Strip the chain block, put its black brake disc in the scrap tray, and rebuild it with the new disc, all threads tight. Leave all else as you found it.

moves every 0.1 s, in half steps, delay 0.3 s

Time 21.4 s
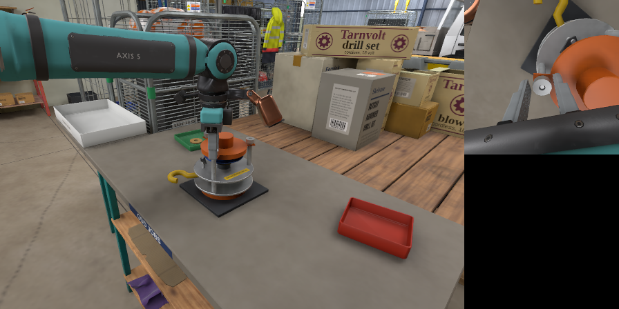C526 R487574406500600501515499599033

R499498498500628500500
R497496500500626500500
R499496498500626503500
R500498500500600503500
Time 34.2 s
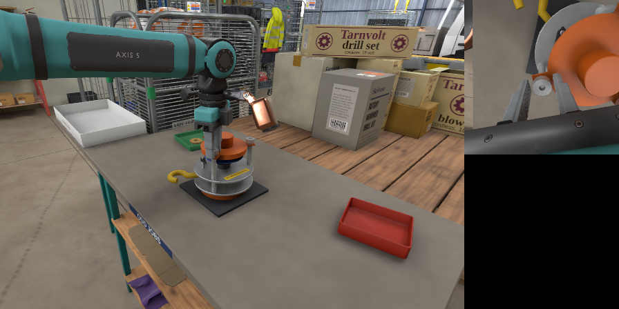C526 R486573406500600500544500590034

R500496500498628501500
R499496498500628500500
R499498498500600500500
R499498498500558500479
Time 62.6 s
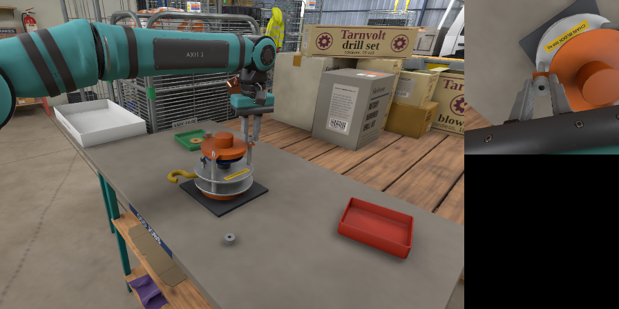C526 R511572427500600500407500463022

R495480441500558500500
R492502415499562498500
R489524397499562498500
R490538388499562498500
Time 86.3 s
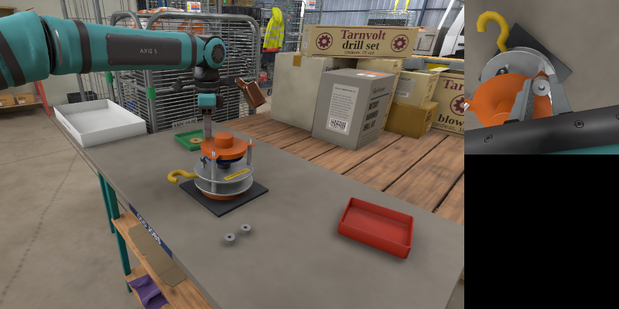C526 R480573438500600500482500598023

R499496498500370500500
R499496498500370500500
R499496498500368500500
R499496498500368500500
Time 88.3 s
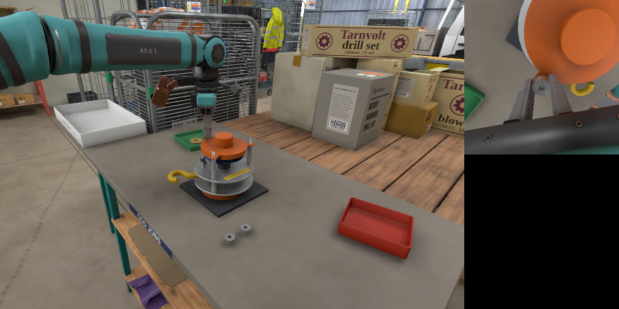C526 R480573438500600500509500400023

hold
R499496498
R499482498
R499466498500506500500
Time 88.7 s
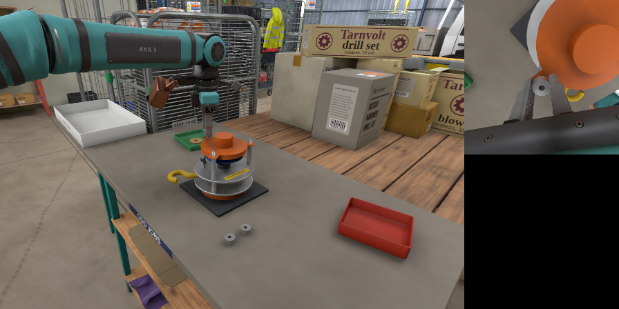C526 R480572438500600500525500403023

R496456508500542500500
R494458521500584500500
R491478542500610500500
R487502560500616500500
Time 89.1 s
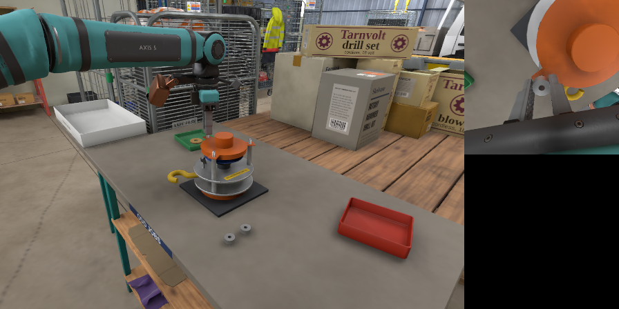C526 R480570438500600500524500403023

R487524568503616500500
R485536567503618500500
R487542560502620499500
R488548554502622499500
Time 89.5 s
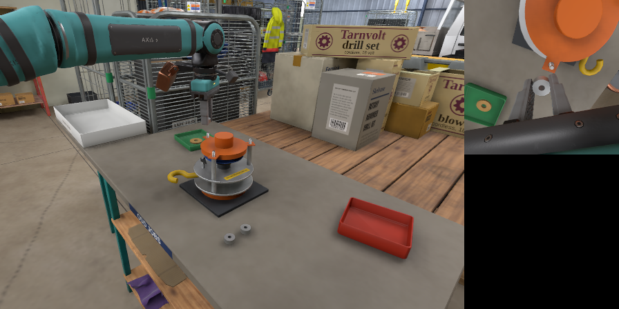C526 R479565445500600499465499406023

R488556549502622499500
R491564542502622499500
R490570537502622499500
R493582532502624499500
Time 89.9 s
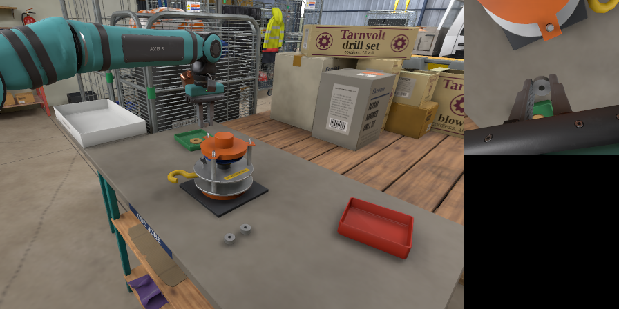C526 R477573457500600499410500456023

R493588526502618499500
R495596519500600500500
R496596514500572500500
R498588507500538500500
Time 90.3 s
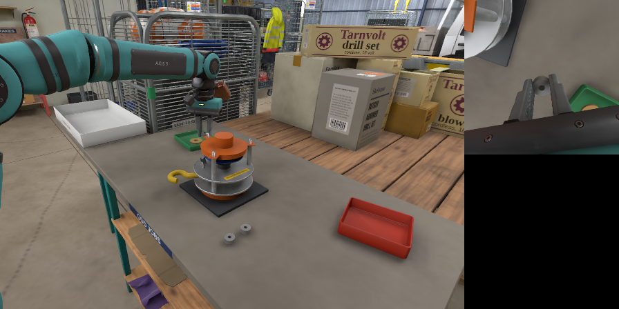C526 R475587465500600500405500533023

R498568501
R500544497
R500524497
R500508497
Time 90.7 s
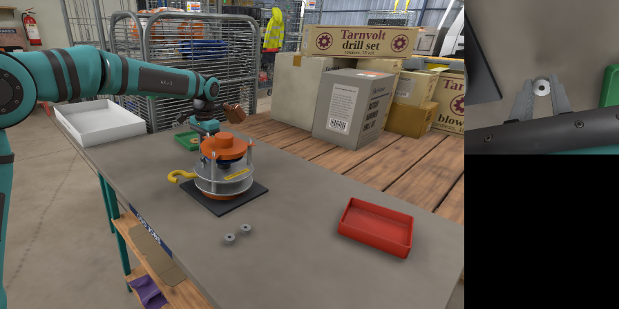C526 R475605468500600500433500575023

hold
hold
R499498498500500500518
hold
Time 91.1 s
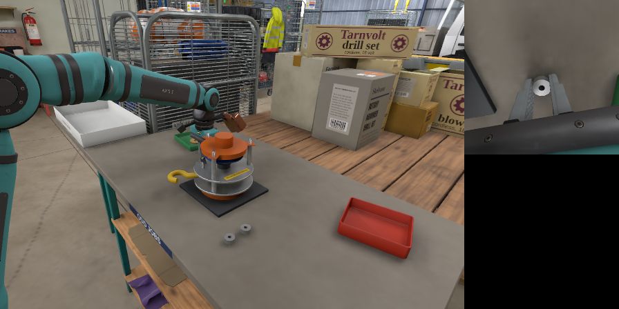C526 R475611468500600500434500575023

hold
hold
R500494497
R500474497
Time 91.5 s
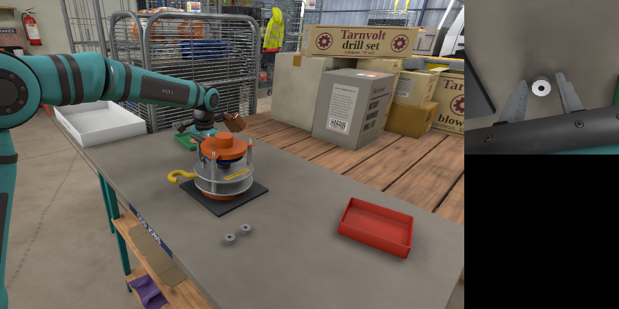C526 R474611468500600500434500575041

R500448497
R501418494
R502400490500500500535
R504392483
R508394478
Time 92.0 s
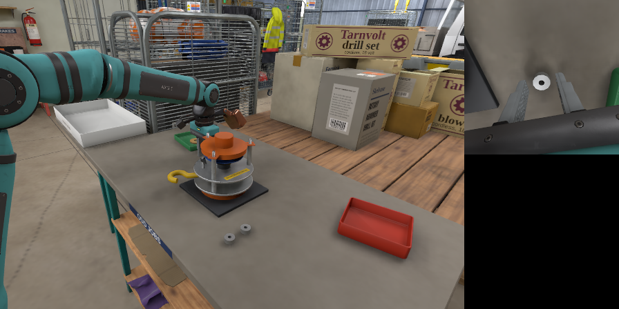C526 R475606468500600500434500575041

R511402470
R515408464
R517416455
R519422448
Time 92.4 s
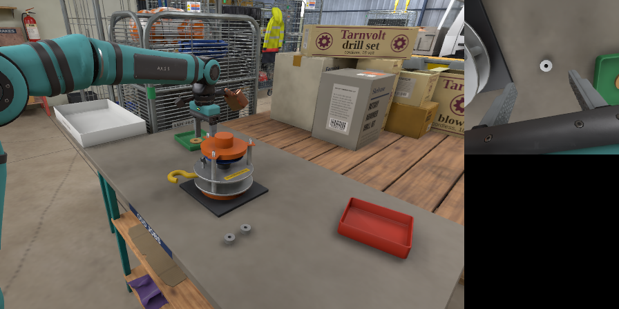C526 R476587465500600500434500575076

R524430441
R527438436
R531448428
R531454419
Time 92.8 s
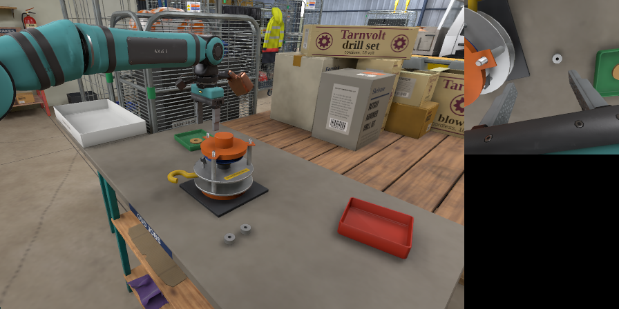C526 R479572457500600500434500575076

R535462408
R539468403
R539482403
R537500410
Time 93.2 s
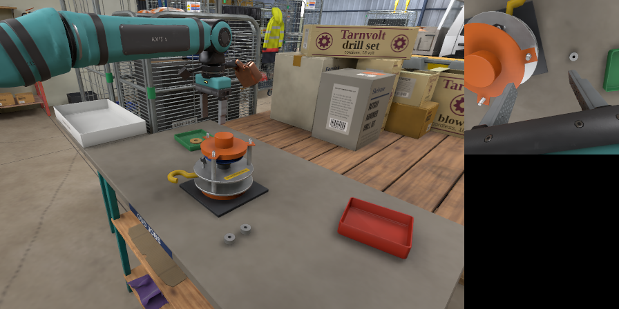C526 R484563444500600500434500575076

R527520433
R515530459
R504526483
hold
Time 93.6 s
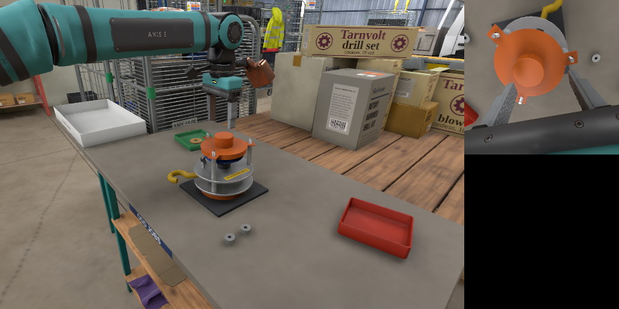C526 R491561427500600500434500575076

hold
hold
hold
R499518498
